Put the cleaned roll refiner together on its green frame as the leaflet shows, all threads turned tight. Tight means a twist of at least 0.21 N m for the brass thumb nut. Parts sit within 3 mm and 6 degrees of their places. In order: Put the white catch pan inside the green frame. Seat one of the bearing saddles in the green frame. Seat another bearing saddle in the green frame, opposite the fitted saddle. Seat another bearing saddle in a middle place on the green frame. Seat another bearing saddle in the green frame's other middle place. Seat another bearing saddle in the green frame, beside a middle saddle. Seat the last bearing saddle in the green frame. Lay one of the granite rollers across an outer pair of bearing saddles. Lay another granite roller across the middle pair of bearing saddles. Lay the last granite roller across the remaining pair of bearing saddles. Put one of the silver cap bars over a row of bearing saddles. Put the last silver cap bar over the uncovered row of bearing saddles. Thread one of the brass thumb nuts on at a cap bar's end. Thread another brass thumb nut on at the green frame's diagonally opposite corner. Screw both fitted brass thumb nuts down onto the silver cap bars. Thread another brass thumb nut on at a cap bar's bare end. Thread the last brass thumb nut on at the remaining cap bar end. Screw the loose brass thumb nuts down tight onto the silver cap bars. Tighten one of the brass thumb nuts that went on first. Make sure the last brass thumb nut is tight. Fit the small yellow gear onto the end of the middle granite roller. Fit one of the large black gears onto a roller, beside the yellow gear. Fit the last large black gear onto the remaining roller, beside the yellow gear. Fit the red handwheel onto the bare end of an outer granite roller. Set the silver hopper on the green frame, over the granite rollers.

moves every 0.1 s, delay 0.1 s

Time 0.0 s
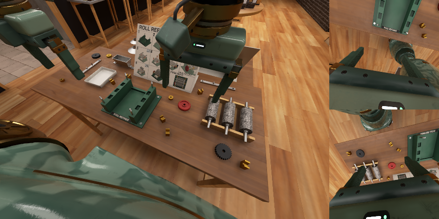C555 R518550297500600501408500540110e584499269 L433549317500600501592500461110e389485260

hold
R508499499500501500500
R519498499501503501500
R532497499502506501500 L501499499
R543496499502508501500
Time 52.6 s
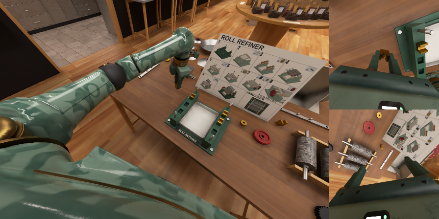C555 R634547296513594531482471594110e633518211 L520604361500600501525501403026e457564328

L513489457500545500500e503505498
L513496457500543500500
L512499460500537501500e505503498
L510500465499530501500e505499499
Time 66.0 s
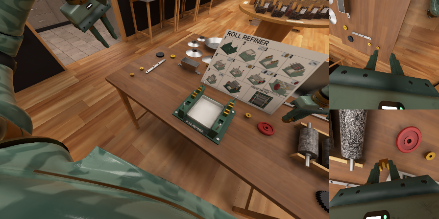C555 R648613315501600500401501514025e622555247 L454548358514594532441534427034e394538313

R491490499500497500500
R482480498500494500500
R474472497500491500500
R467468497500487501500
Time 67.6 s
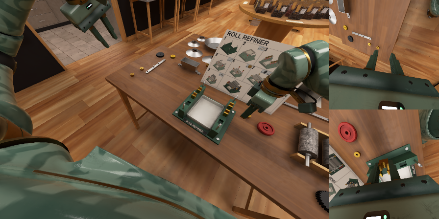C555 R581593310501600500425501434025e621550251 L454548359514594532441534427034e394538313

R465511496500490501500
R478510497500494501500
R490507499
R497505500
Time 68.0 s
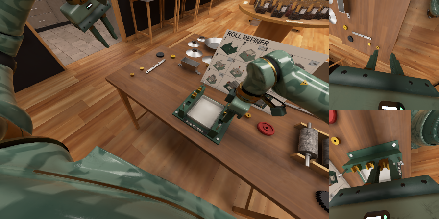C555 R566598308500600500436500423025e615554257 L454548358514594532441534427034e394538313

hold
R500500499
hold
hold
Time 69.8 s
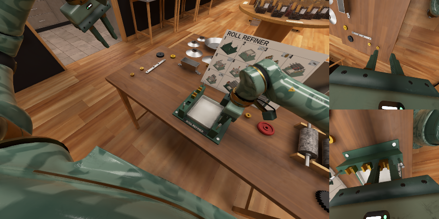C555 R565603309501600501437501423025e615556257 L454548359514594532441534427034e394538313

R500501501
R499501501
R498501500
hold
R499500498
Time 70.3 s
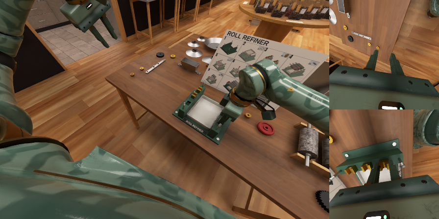C555 R565603309501600501437501423025e614557257 L454548358514594532441534427034e394538313

R500499498
R501499498
hold
R501500499
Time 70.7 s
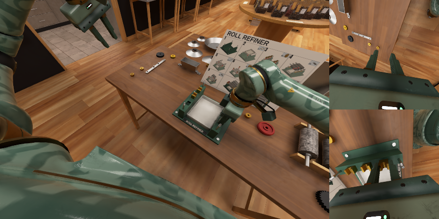C555 R565603308501600501437502423025e615557257 L454548358514594532441534427034e394538313

R500502500
hold
hold
hold
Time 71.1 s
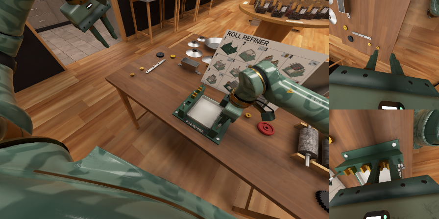C555 R565604309501600501437501423025e614557257 L454548358514594532441534427034e394538313

R500503500
R500507500
R500505499
R500501499
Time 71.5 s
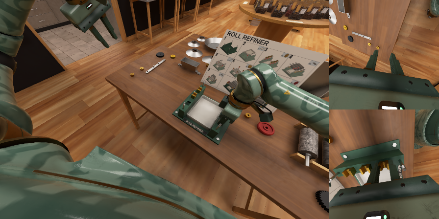C555 R565606309501600501437501423026e614558257 L454548359514594532441534427034e394538313

hold
hold
R500501500500500500510
R500501500500500500508
hold
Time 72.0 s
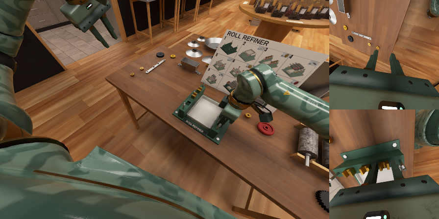C555 R565606309501600501437501423034e614558257 L454548358514594532441534427034e394538313

hold
R500496499
R500490499
R503487497
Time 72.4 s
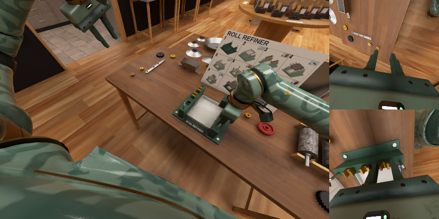C555 R565605309501600501437501423033e614558257 L454548358514594532441534427034e394538313

R507487492
R516491484500501500500
R527496474
R535499467
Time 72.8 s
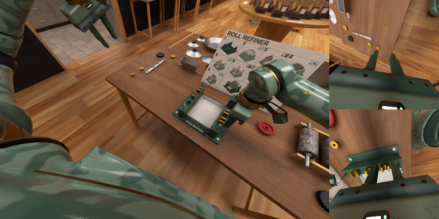C555 R570601304501600501436502423033e618555253 L454548358514594532441534427034e394538313

R539500464500501500500
R540500463
R539499463499501500500
R539499462499501500500
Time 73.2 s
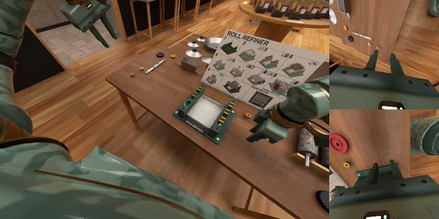C555 R589600286501600501435502424033e631553228 L454548359514594532441534427034e394538313

R540500462499501500500
R540500463499501500500
R539499463
R539499463500502500500
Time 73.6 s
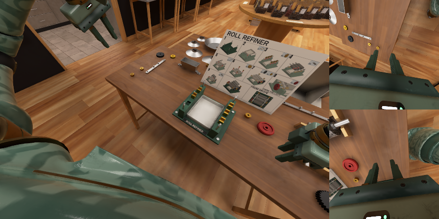C555 R604600272501600501434501425033e635549209 L454548359514594532441534427034e394538313

R539500463
R539500464
R539499464499501500500
R540499463499502500500
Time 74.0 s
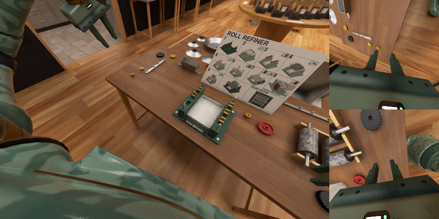C555 R621601256500600501433501426033e633541186 L454548359514594532441534427034e394538313

R540500463
R539502463500501499500
R539504464500501499500
R538508465500501500500e488492480
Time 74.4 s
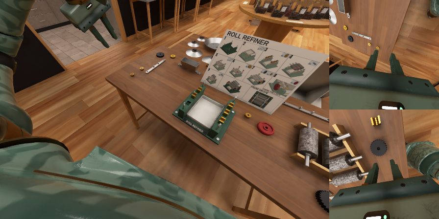C555 R639601239501600501431501427033e627532171 L454548359514594532441534427034e394538313

R536511466500501500500
R531511471
R523510477499501499500
R515507486
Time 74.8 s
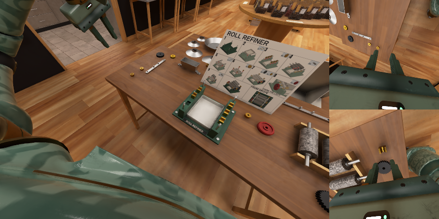C555 R654606226500600501431501428033e622529164 L454548358514594532441534427034e394538313

R508504493
R503502497
R501500498500500500500
hold
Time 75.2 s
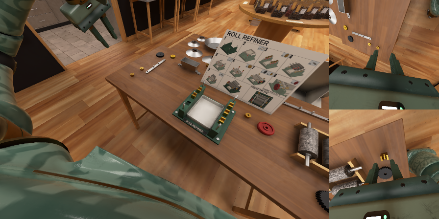C555 R657608223501600500430501428033e622529163 L454548358514594532441534427034e394538313

R500500500
hold
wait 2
R499509500500500500510
R499518500
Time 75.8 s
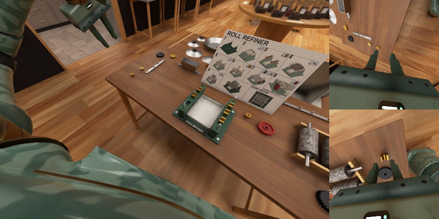C555 R657609223501600500430501428038e623529164 L454548359514594532441534427034e394538313

R500524499
R500525499
R500521500
R499516500
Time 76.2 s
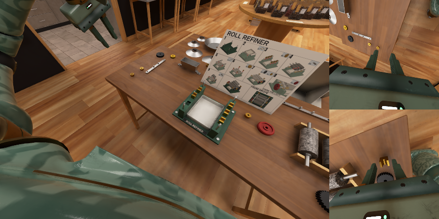C555 R657618222500600500430500428043e624531166 L454548358514594532441534427034e394538313

R499509499
hold
hold
R500499500
R500499500500500500460
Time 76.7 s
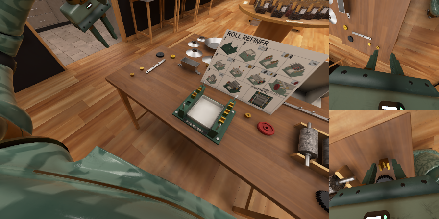C555 R657622222500600500430500428043e625532167 L454548358514594532441534427034e394538313

R500499500500500500460
R500499500500500500471
hold
hold
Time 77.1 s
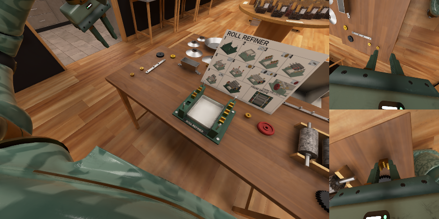C555 R657622223500600500430500428025e625532167 L454548358514594532441534427034e394538313

R500493500
R500486500
R500480499
R499478499
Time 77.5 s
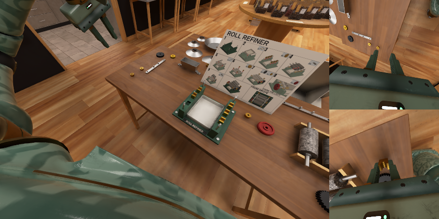C555 R657617222501600500430501428025e624530166 L454548358514594532441534427034e394538313

R499485500
hold
hold
hold
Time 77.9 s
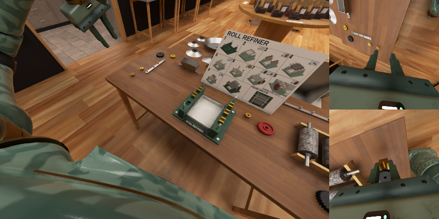C555 R657613222501600500430500428025e623529165 L454548358514594532441534427034e394538313

hold
hold
R492494507e500503499
R483487515e500503499
R475481523
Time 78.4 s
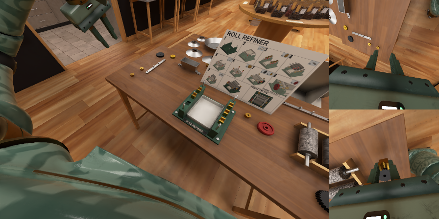C555 R654612225501600500430500428025e623530165 L454548359514594532441534427034e394538313

R469478527500499500500
R467476529
R465476531
R464478532500499501500
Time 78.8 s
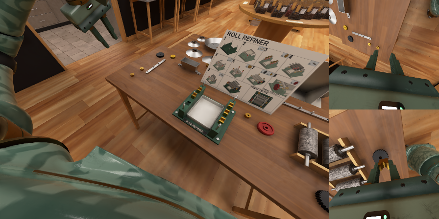C555 R641602237501600500431501428025e625531167 L454549359514594532441534427034e394538313

R463482533
R462486534
R462489535500499500500
R461494535
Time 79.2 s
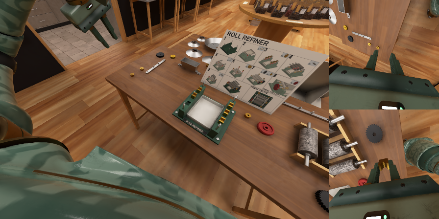C555 R625595252501600500431500427025e630536178 L454549359514594532441534427034e394538313

R461497535
R461499535501499501500
R461500535e504515551
R460500535500499500500
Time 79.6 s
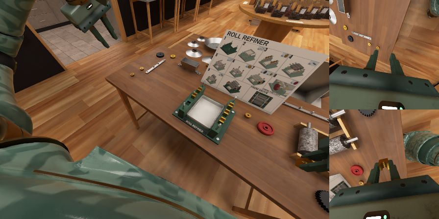C555 R607594267500600500432500426025e635546198 L454548359514594532441534427034e394538313

R460499535500499500500
R460499534
R461499534500499500500
R461500535501498500500
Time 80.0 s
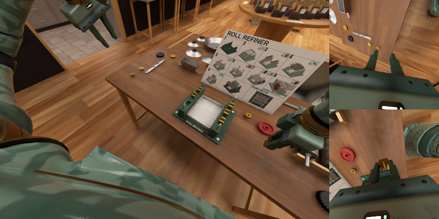C555 R590593283501600500433500426025e633551223 L454548358514594532441534427034e394538313

R461500535
R461499535
R461499535500499501500
R460500535
